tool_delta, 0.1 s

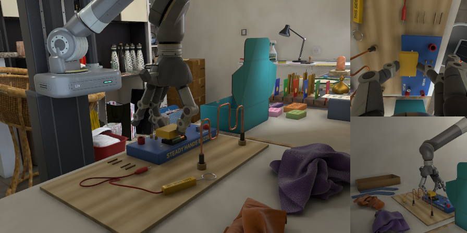R -18 208 735, -2 100 2, -76 -3 65, 39, tips 0 -33 175, 30 104 173, 0 29 177, -30 98 176. Base. Camera 1098, -1 25 97, 100 3 0

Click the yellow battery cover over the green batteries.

R480505503499500500485t500528490i500505497m500459482r500501500 B500500500
